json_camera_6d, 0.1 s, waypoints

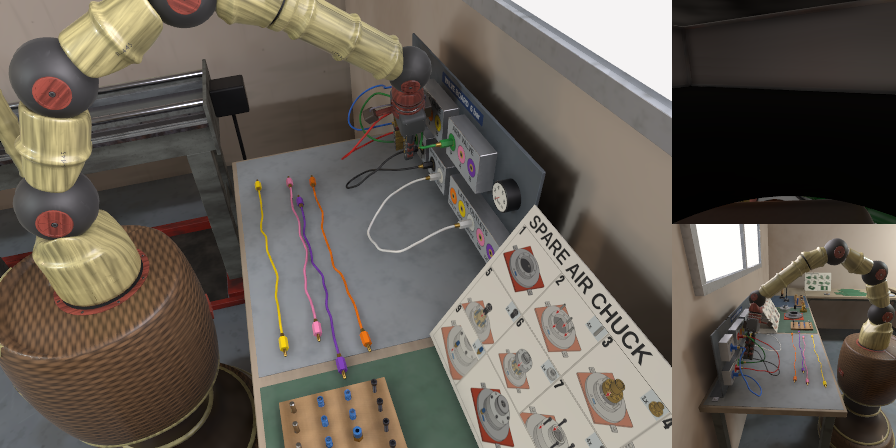R 167 -180 1157, 12 38 92, 25 88 -39, 23. Base. Camera 1506, -9 -74 -66
{"arm": {"position": [0.167, -0.180, 1.157], "rotation": [0.962, -0.273, -0.009, 0.248, 0.885, -0.395], "gripper": 0.023}, "base": [0.000, 0.000, 0.000]}

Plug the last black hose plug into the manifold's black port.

{"arm": {"position": [0.167, -0.179, 1.158], "rotation": [0.964, -0.267, -0.010, 0.241, 0.886, -0.397], "gripper": 0.023}, "base": [0.000, 0.000, 0.000]}
